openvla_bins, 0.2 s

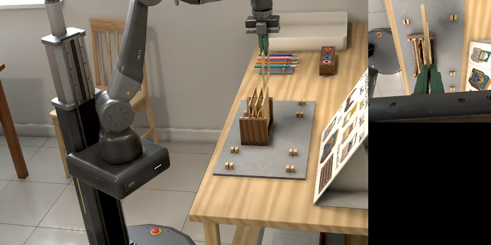R 277 -247 1910, 12 87 48, 96 2 -28, 3. Base. Camera 1032, -11 -87 -47

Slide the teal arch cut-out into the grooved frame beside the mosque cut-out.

99 141 114 128 128 128 0 128 128 128
